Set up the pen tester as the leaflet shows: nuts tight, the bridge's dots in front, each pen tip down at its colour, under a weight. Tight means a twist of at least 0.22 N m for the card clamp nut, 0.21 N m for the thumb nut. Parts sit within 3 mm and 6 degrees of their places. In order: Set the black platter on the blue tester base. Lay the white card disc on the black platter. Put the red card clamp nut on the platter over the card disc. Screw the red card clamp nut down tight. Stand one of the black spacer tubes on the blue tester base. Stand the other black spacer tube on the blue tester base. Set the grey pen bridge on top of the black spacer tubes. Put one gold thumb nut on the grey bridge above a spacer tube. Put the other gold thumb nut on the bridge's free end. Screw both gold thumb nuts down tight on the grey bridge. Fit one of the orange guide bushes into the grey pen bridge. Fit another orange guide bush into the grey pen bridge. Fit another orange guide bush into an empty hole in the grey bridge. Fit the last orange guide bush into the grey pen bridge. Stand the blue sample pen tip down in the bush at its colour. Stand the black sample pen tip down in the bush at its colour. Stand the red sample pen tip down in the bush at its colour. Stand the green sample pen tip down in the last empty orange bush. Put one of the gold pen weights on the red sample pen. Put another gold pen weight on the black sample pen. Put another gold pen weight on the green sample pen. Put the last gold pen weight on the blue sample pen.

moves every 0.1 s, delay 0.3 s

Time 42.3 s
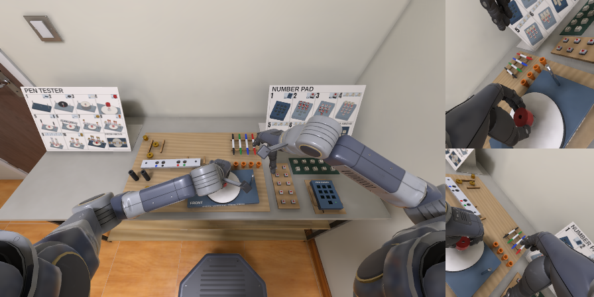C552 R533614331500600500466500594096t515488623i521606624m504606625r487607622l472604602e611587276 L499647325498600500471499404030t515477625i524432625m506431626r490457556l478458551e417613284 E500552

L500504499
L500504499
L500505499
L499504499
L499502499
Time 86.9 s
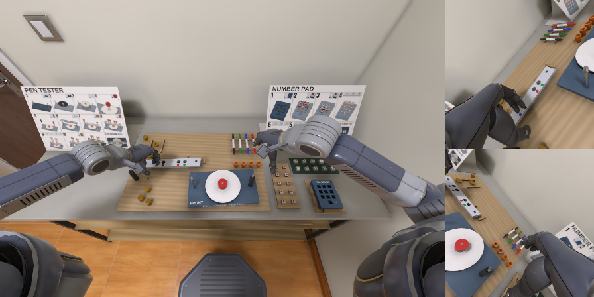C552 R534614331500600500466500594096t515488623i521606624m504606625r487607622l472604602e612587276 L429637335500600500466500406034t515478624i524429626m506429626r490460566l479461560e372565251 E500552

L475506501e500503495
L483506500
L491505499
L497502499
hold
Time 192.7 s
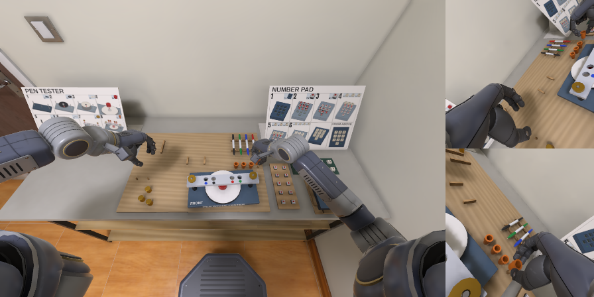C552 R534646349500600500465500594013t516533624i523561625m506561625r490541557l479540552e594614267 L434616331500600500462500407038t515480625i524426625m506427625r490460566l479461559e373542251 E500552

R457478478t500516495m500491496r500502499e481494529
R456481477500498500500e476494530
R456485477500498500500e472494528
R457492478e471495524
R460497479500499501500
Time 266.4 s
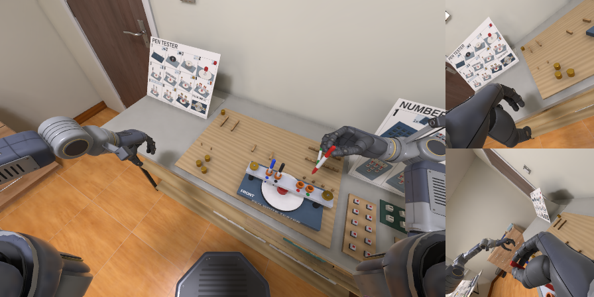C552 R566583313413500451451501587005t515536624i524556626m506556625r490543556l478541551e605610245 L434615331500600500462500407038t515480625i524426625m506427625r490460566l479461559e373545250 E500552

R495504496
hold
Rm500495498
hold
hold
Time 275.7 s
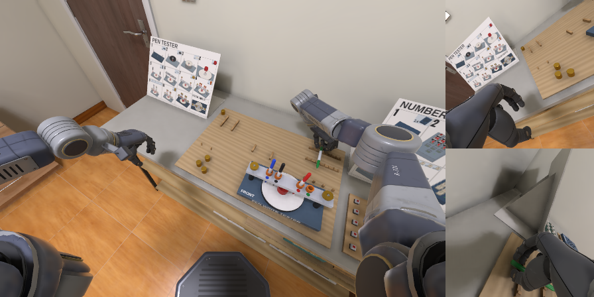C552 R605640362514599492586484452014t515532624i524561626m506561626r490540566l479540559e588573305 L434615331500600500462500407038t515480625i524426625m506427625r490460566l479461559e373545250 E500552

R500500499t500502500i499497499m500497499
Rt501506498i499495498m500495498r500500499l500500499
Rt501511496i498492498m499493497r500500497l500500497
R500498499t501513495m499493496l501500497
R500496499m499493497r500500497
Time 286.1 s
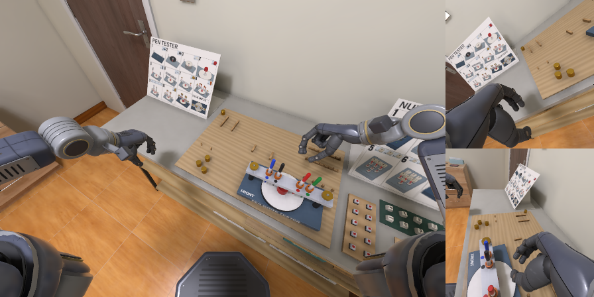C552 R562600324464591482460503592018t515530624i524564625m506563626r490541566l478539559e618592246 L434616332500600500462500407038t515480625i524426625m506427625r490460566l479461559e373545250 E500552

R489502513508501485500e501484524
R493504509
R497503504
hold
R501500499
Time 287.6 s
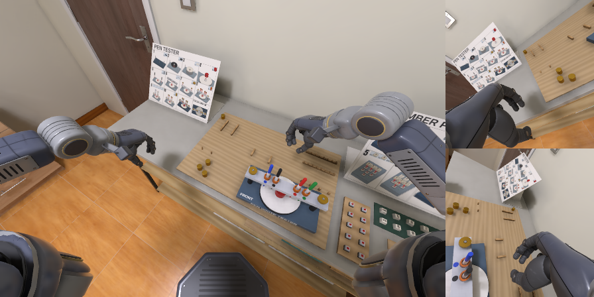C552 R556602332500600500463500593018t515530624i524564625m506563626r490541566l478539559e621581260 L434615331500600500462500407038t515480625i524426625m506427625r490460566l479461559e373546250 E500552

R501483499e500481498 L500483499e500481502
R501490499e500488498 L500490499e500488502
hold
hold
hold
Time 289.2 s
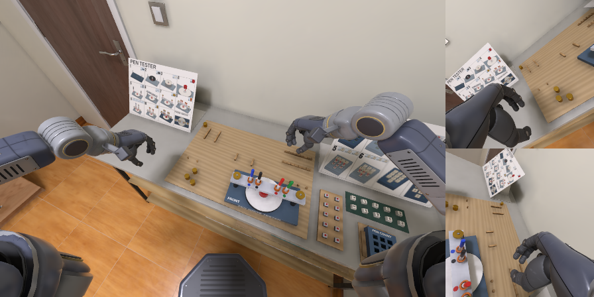C552 R556602332500600500463500593018t515530624i524564625m506563626r490541566l478539559e621579259 L434616331500600500462500407038t515480625i524426625m506427625r490460566l479461559e373545250 E500552

B499500432
B499501438
B499501447
B500500458
B500500472
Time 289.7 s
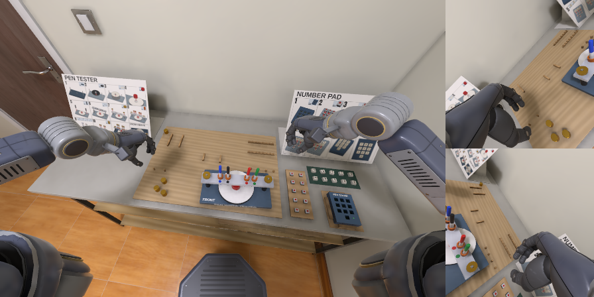C552 R556602332500600500463500593018t515530624i524564625m506563626r490541566l478539559e620579262 L434615331500600500462500407038t515480625i524426625m506427625r490460566l479461559e372545247 E500552

B500500486
hold
hold
hold
hold
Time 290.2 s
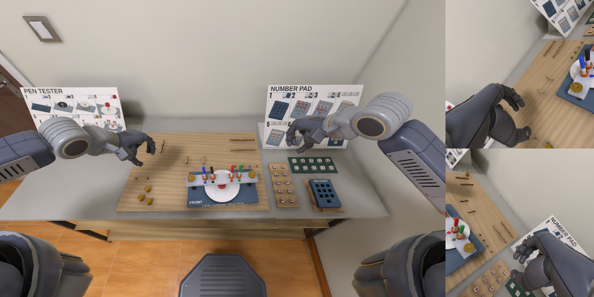C552 R556602332500600500463500593018t515530624i524564625m506563626r490541566l478539559e621580259 L434615331500600500462500407038t515480625i524426625m506427625r490460566l479461559e372545250 E500552

hold
R512500498 L499508494t500499500i500501500
R524500497 L496519488t500494499i500503500m500503500r500500499
R529500496 L494528482500499500500t500498500i500502500m500502500r500500501
R529500497 L493535478t500494499i500503499m500503499r500500499
R524500498 L492541476500499500500t500502500i500501500m501500500r500500501e497527479
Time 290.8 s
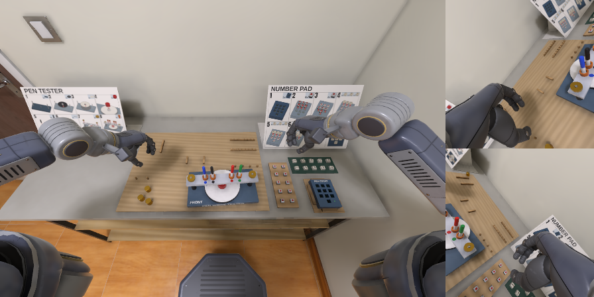C552 R558602332500600500463500593018t515530624i524564625m506563626r490541566l478539559e621580258 L433617331500600500462500407038t515480625i524427625m506427625r490460566l479461559e372546249 E500552

R516500498 L492543476500499500500t500502500i500499500m500499500e500530477
R508500499 L492540477500499500500m500499501e502530476
L492536479500499500500e504527477
R500500499 L494530482e504521480
L496525486500499501500e504518486
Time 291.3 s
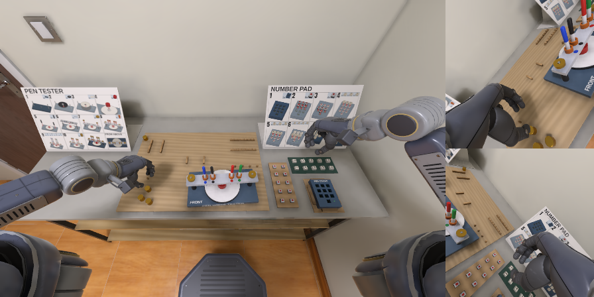C552 R571603331500600500463500593018t515530624i524564625m506563626r490541566l478539559e622583248 L429637320500600500464500407032t515477624i524429625m506429625r490460566l479461559e371560239 E500552

L497519490e503512492
L498513494e502508495
L499506497
hold
hold
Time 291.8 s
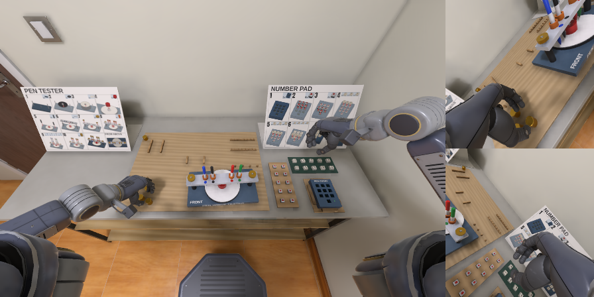C552 R572603332500600500463500593018t515530624i524564625m506563626r490541566l478539559e622583248 L427653311500600500465500406034t515478624i524428625m506429626r490460566l479461559e373571230 E500552

hold
hold
L499499500
hold
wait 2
L501506499
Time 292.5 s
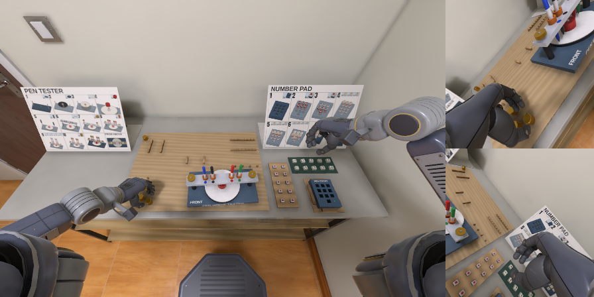C552 R572603332500600500463500593018t515530624i524564625m506563626r490541566l478539559e622583248 L426654311500600500465500406034t515478624i524428625m506429626r490460566l479461559e374572229 E500552

L501513499
L501514499
L500511499
L500506499
L500502499
hold
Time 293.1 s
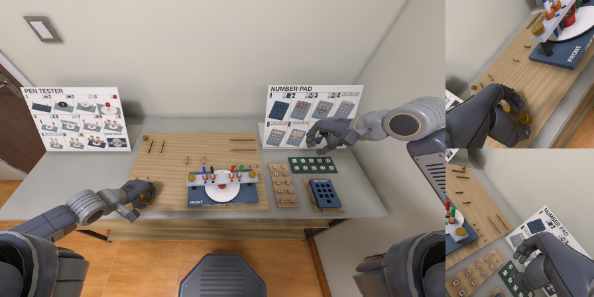C552 R572603332500600500463500593018t515530624i524564625m506563626r490541566l478539559e622583248 L426659311500600500465500406034t515478624i524428625m506429626r490460566l479461559e374575229 E500552

hold
Lt500496500i500503500m500505500
Li500504500
Lt500496500i500504500m500506499
Lt500496500i500504500m500506499
Li500504500m500505500
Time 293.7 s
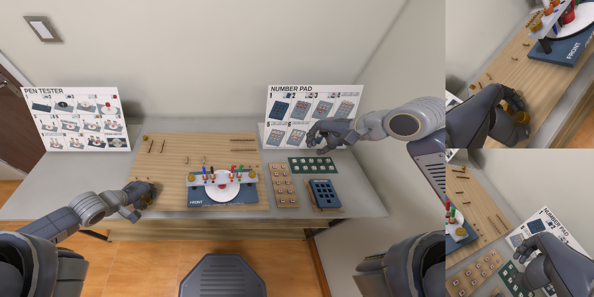C552 R572603332500600500463500593018t515530624i524564625m506563626r490541566l478539559e622583248 L426660311500600500465500406032t515477624i524429625m506430626r490460566l479461559e375577229 E500552

Lt500497500i500504500m500504500
Lt500497500i500504500m500499500
Lt500496500i500504500
Lt500501500i500504500
hold
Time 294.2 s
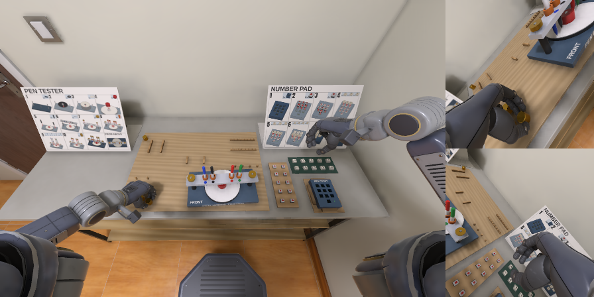C552 R572603332500600500463500593018t515530624i524564625m506563626r490541566l478539559e622583248 L426660311500600500465500406020t515471624i524435625m506438625r490460566l479461559e375577229 E500552

Lt500495499i499501500m500502500r500500499
Lt500492498i499502499m500503499r500500497l500499498
Lt500494499i500501499l501500497
L500497499t500495499i500503499m500503499r500500497l501500497
L500494499t501494499i499504499r500500497l501500498
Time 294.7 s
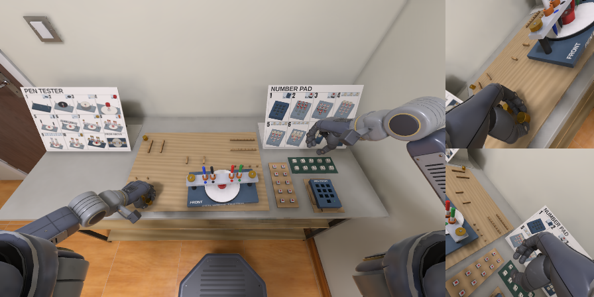C552 R572603332500600500463500593018t515530624i524564625m506563626r490541566l478539559e622583248 L426660311500600500465500406018t515471624i524440626m506437625r490460566l479461559e375577229 E500552

L500490499t501493498m500504499r500500497l500500498
L501487499r500500497l500500498
L508481501t501492498i500504499r500500497l500499498
L515476503l501499498
L527472504
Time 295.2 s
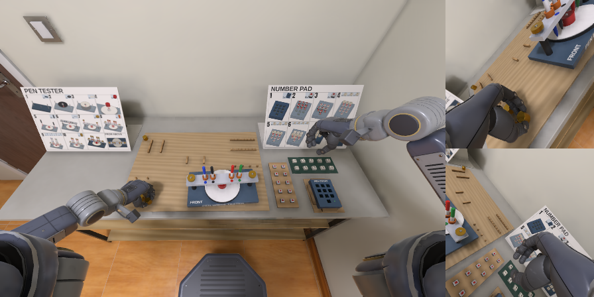C552 R572603332500600500463500593018t515530624i524564625m506563626r490541566l478539559e622583248 L426658311500600500465500406015t515469624i523439625m506438625r490460561l479461555e374575229 E500552

L536469506500499500500t500493498r500499498l500499499
L541467507
L542466508500499500500
L543466508500498500500t501492498i499505498m500504498r500499499l500499499e506515553
L543466508t501490498m500505498e511511562
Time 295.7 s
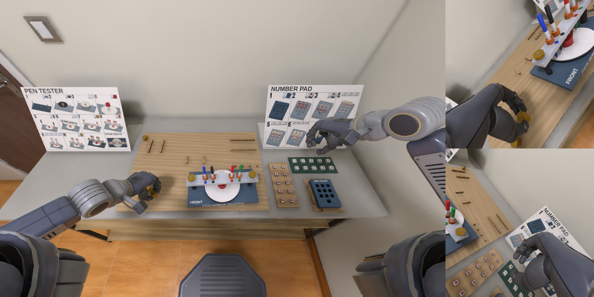C552 R572603332500600500463500593018t515530624i524564625m506563626r490541566l478539559e622583248 L437645313500600500466500406015t515469624i524439625m506438625r490459558l479460553e374577234 E500552

L543466508500498500500t501489497i499506498r500499499e516508567
L543466507r499499499e523501570
L543467507501499500500e531495570
L545470508501498500500e539491568
L549478508e547490563
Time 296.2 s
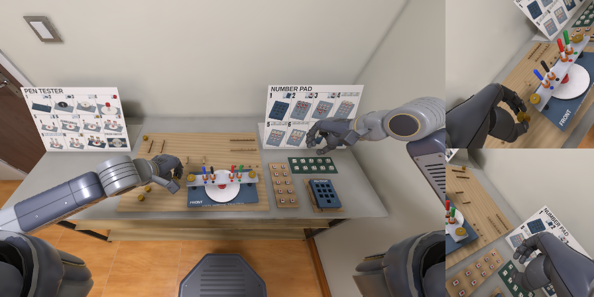C552 R572603332500600500463500593018t515530624i524564625m506563626r490541566l478539559e622583248 L461626318500600500469500405014t515469624i524440625m507438625r490458557l478458551e379585263 E500552

L552487509500499500500e551491555
L550493509e551493544
L546496508e547493533
L539498506t501493499i499504499m499504499
L530500504t502493498
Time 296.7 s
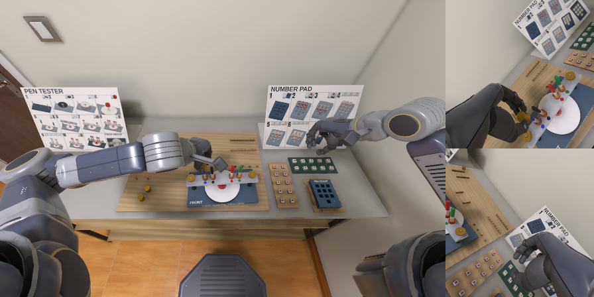C552 R572603331500600500463500593018t515530624i524564625m506563626r490541566l478539559e622583248 L486613323500600500472500404014t515468624i524440625m507438625r490457556l478458551e402580298 E500552

L520502503
L512504502
L505503500t500493498
hold
hold
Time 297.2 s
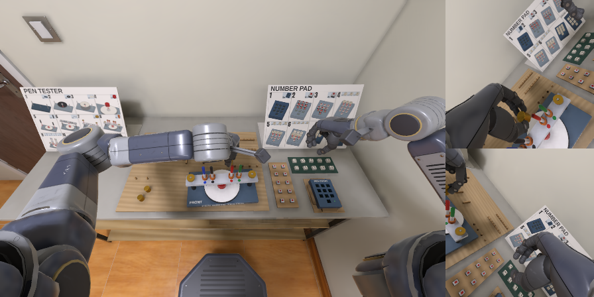C552 R572603331500600500463500593018t515530624i524564625m506563626r490541566l478539559e621582248 L505612326499600500472500404015t516469624i524439625m506439625r489457556l478458551e421578310 E500552

hold
hold
L498500499500499500500
L498500498
hold
hold
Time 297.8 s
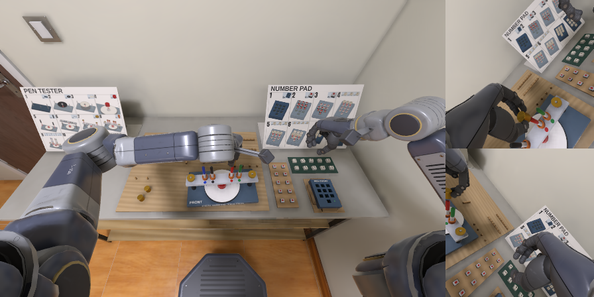C552 R572603331500600500463500593018t515530624i524564625m506563626r490541566l478539559e622583248 L507613327500600500472500404015t515469624i524439625m506439625r489457556l478458551e423579310 E500552

hold
L500500499
L501502499501500501500
L501504499502500502500
L501505499
L500505499
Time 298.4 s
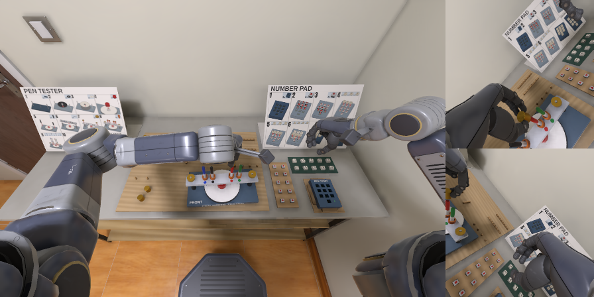C552 R572603331500600500463500593018t515530624i524564625m506563626r490541566l478539559e622583248 L507614326499600500472500404015t515469624i524439625m506439625r489457556l478458551e423579310 E500552

L499505499
L498505500
L498505499
L499505499e499498500
L499504498e498498500
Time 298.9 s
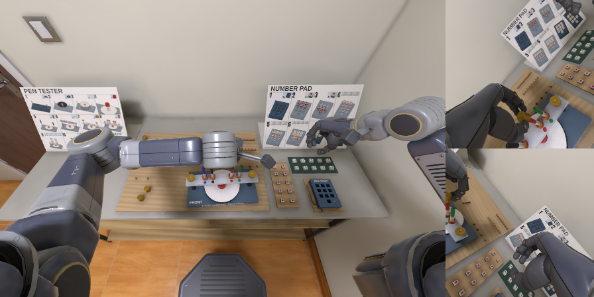C552 R572603331500600500463500593018t515530624i524564625m506563626r490541566l478539559e621583248 L508617326498600502472501404015t515469624i524439625m506439625r489457556l478458551e424580310 E500552

L497504498e497502498
L496504498
L498504499
L499504499
L501503499
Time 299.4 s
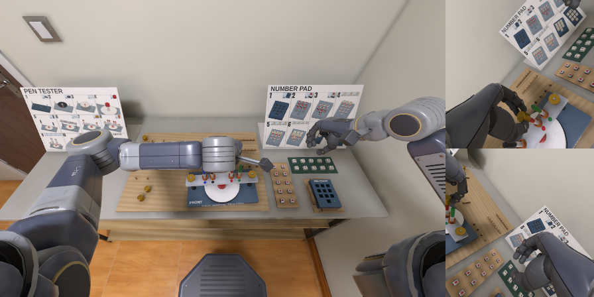C552 R572603331500600500463500593018t515530624i524564625m506563626r490541566l478539559e621583248 L507620326498600502472501404015t515469624i524439625m506439625r489457556l478458551e423581309 E500552

L501502500
hold
hold
hold
Lt500496499i499502499m500502499
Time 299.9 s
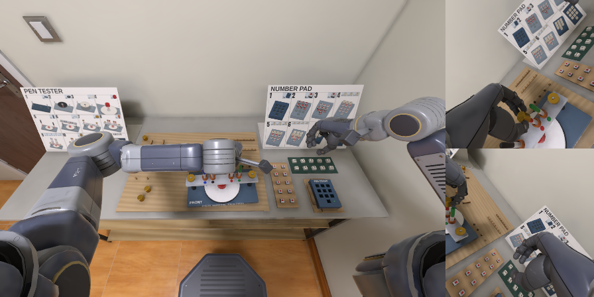C552 R572603331500600500463500593018t515530624i524564625m506563626r490541566l478539559e621583248 L507622327498600502472501404015t515469624i524439625m506439625r489457556l478458551e423582309 E500552

Lt500499500i500501500m500501500
Lt500501500i500499500m500499500
Lt500502500i500497500m500497500
Lt500504500i500496500m500496500
Lt500507500i500492500m500492500r500501502l500501501
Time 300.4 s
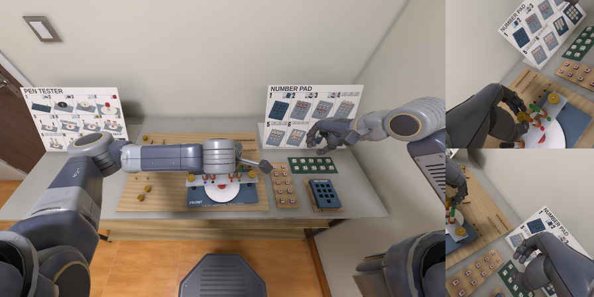C552 R572603331500600500463500593018t515530624i524564625m506563626r490541566l478539559e621583248 L507622327498600502472501404016t515470624i524439625m506438625r489457556l478458551e423582309 E500552

Li500492500l501502503
Li500495500r500502506l501503504
Lm501498500r500501504l501501505
hold
L499498499r500500502l500500503
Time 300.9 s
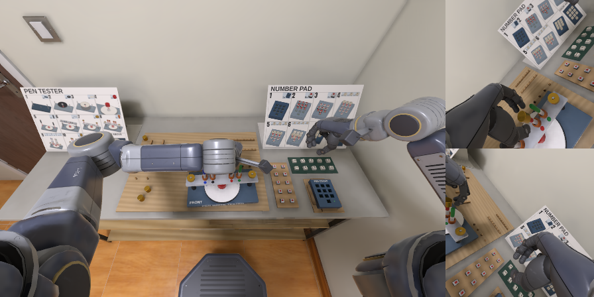C552 R572603331500600500463500593018t515530624i524564625m506563626r490541566l478539559e621583248 L507622327498600502472501404031t515476624i524431625m506430625r490458558l478459553e423582309 E500552

L499495499
L499490499r500500502l500500502
L499486499r500500502
L494486498r500500502
L484490498
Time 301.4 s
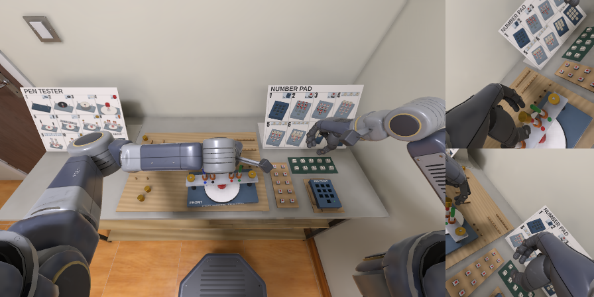C552 R572603331500600500463500593018t515530624i524564625m506563626r490541566l478539559e621583248 L507621327498600502472501404034t515477624i524429625m507429625r490460563l478461558e423582309 E500552

L471495499500499500500e473497490
L458498498500496500500e462499483
L450502497500493500500e457505475
L447508497500491500500e455508468
L448515498500490500500e457509463
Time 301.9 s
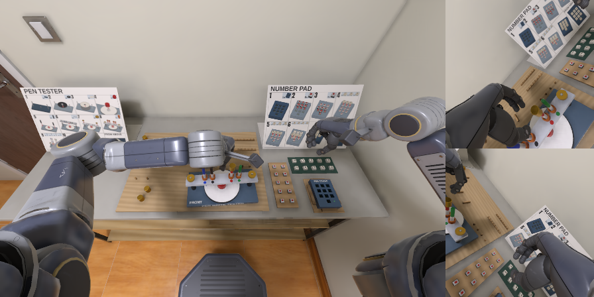C552 R572603331500600500463500593018t515530624i524564625m506563626r490541566l478539559e621583248 L498616326498600502474501404034t515478624i524429625m507429625r490460566l478461559e417580308 E500552

L450522498500489499500e459511457
L451526497499488499500e465511454
L452527497499488500500e470510453
L452528498500488500500e475507452
L452528498500488500500e478505452
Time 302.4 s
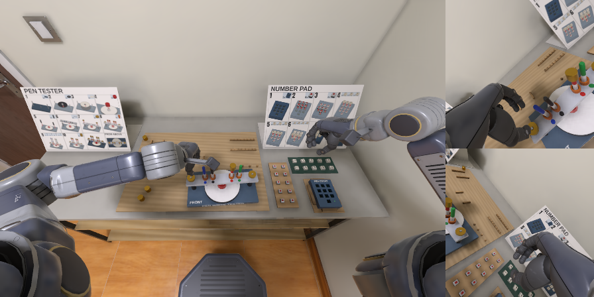C552 R572603331500600500463500593018t515530624i524564625m506563626r490541566l478539559e622583248 L471623326499600501492501400034t515478624i524429625m507429625r490460566l478461560e394584289 E500552

L452527498500488499500e482502452
L452527498500489499500e487500454
L454527497500490500500e490498459
L457525497500492500500
L462522498500495500500
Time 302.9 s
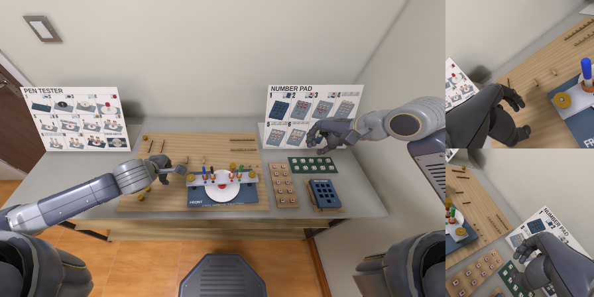C552 R572603331500600500463500593018t515530624i524564625m506563626r490541566l478539559e622583248 L445639325500600500514500401034t515478624i524429625m507429625r490460566l478461560e380587262 E500552

L468519498500497500500
L476516498
L484512499
L491508499
hold
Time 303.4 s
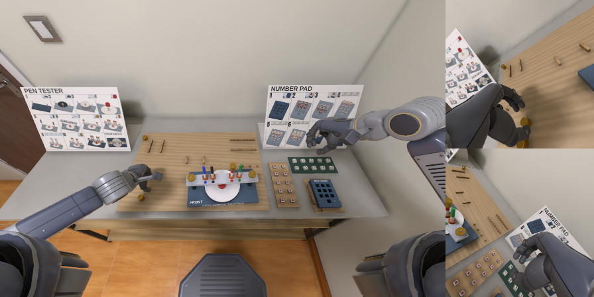C552 R572603332500600500463500593018t515530624i524564625m506563626r490541566l478539559e622583248 L426650324500600500525500403034t515478624i524429625m507429625r490460566l478461560e377586243 E500552

hold
hold
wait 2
L501500500
hold
hold
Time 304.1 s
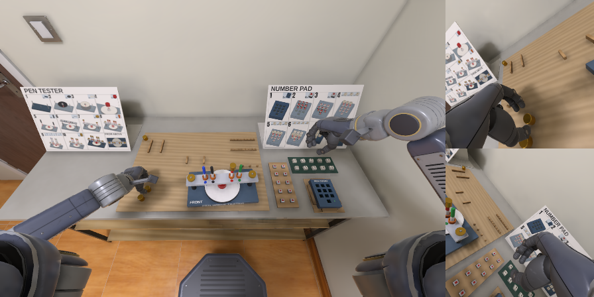C552 R572603332500600500463500593018t515530624i524564625m506563626r490541566l478539559e622583248 L421654324500600500525500403034t515478624i524429625m507429625r490460566l478461560e376585240 E500552

hold
L501506499
L501513499e503506503
L501514499
L500511499
L500506499
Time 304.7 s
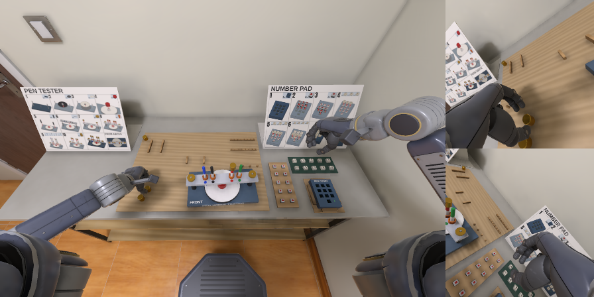C552 R572603332500600500463500593018t515530624i524564625m506563626r490541566l478539559e622583248 L422655324500600500525500403034t515478624i524429625m507429625r490460566l478461560e377587240 E500552

hold
L500500499
hold
Lt500496500i500504500m500504500
Lt500495500i500505500m500505500
Lt500495500i500505500m500505500
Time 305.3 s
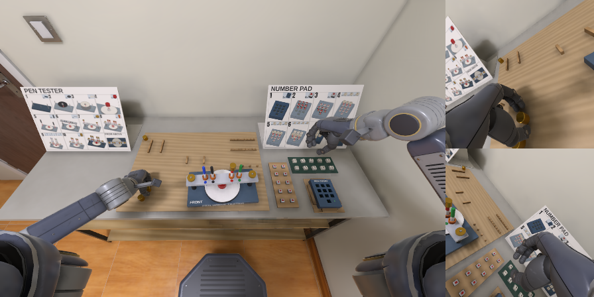C552 R572603331500600500463500593018t515530624i524564625m506563626r490541566l478539559e622583248 L422660324500600500525500403034t515478624i524429625m507429625r490460566l478461560e378589241 E500552

Lt500496500i500505500m500505500
Lt500496500i500505500m500505500
Lt500496500i500506500m500505500
Lt500496500i500506500m500505500
Lt500501500i500506500m500500499
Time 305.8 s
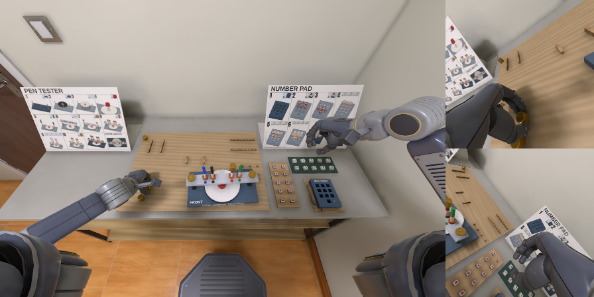C552 R572603331500600500463500593018t515530624i524564625m506563626r490541566l478539559e622583248 L422660324500600500525500403020t515471624i524436626m507436625r490460566l478461560e378589240 E500552

Lt500498499i499501499m500502499
Lt500493498i499502499m500504499
Lt501489498i499502499m499505499r500500497l501500497
Lt501490498i499504499
L500499499r500500497
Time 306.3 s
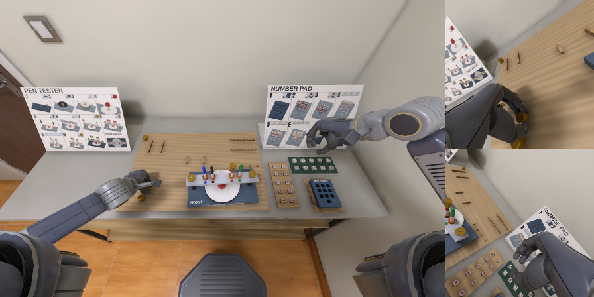C552 R572603331500600500463500593018t515530624i524564625m506563626r490541566l478539559e622583248 L422660324500600500525500403016t515471625i524442625m507438625r490460566l478461560e378589240 E500552

L500497499t500492498m500505498r500500497l501500498
L500494499l501500498
L500490499r500500497l500500498
L501486499r500499497l500500498
L507482500
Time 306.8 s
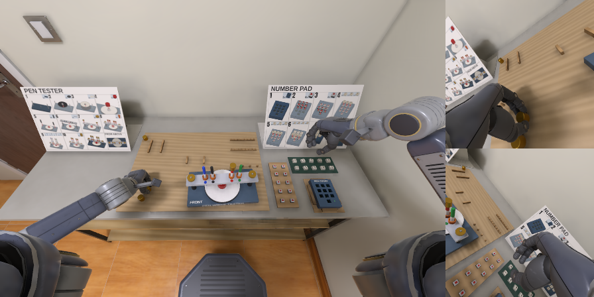C552 R572603331500600500463500593018t515530624i524564625m506563626r490541566l478539559e622583248 L422660324500600500525500403014t515469625i524441626m506438626r490460561l479461556e378589240 E500552

L515478500500501500500r500499498l500499498
L527473500500505500500e499494521
L537470500500508500500e500494529
L542469500500510500500r500499499l500499499e502495535
L543469500500511500500e504495538
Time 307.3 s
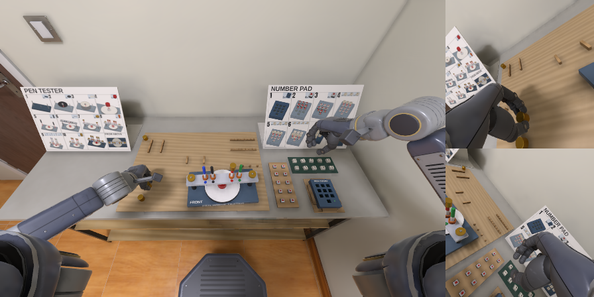C552 R572603332500600500463500593018t515530624i524564625m506563626r490541566l478539559e622583248 L427650325500600500524500403014t515469625i524441626m506438626r490459558l478460553e377586242 E500552

L543468500500513500500
L544468500500514500500t500490497i499505498m500506497r500499499
L544468500500514500500t500489496
L543468500500514500500t500488496i499505498m500507497e517487546
L543468500500513500500m500506498e521484547
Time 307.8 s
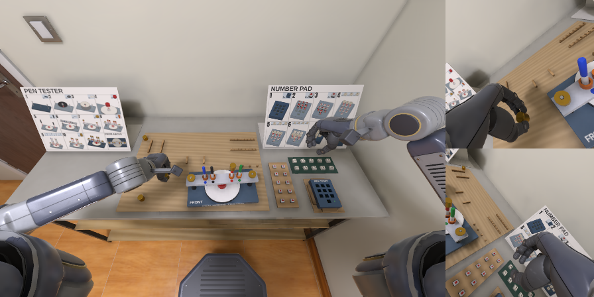C552 R572603331500600500463500593018t515530624i524564625m506563626r490541566l478539559e622583248 L447635325500600500505500400014t515469625i524441626m506438626r490458557l478459552e378583261 E500552

L544469500500512500500t500488497e524485546
L543475500500511499500t500492498i500503499m500505498e528487541
L541481500500508499500t500491498
L535488500500505500500t500489497i499504499m500506498
L529495500t501488497i499505499
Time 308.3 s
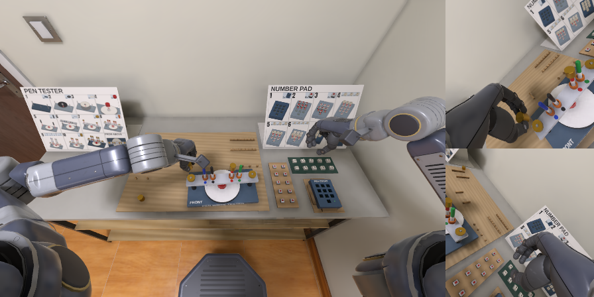C552 R572603331500600500463500593018t515530624i524564625m506563626r490541566l478539559e622583248 L474617325500600500478500402014t515469624i524442625m506438626r490457556l478459551e388577286 E500552

L520501499500501499500t501490498i499504499l500499499
L512504499t500492498i499503499
L504503499
Lm499505498l501500500
Lt501491498
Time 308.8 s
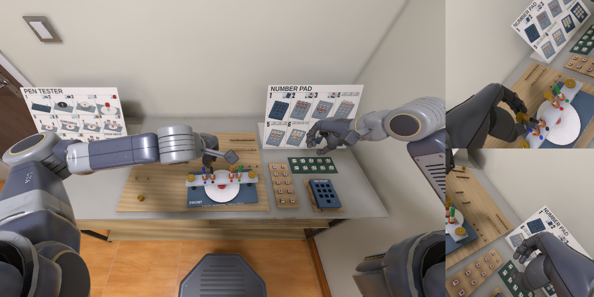C552 R572603331500600500463500593018t515530624i524564625m506563626r490541566l478539559e621583248 L489613326500600499471499404014t515469625i524442625m507438626r490457556l478458551e403574301 E500552

hold
hold
hold
hold
hold
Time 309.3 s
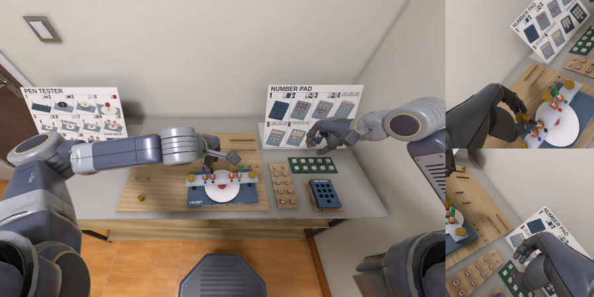C552 R572603331500600500463500593018t515530624i524564625m506563626r490541566l478539559e622583248 L490614326500600500471500404014t515469625i524442625m506438626r490457556l478458551e404575301 E500552

hold
L499501498501500501500
L499503498
L500504498501500501500
L500505498502500501500
L499505498501500501500e501499501
L499505499e499499500
L499505499
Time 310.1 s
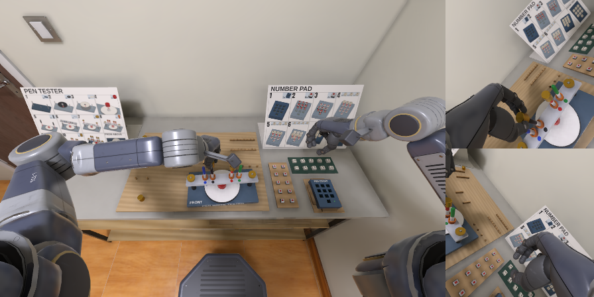C552 R572603331500600500463500593018t515530624i524564625m506563626r490541566l478539559e622583248 L490615325499600501471500404014t515469625i524441625m506438626r490457556l478458551e404575302 E500552

L499505499
L499505499
L500504499
L501504499
L501504499
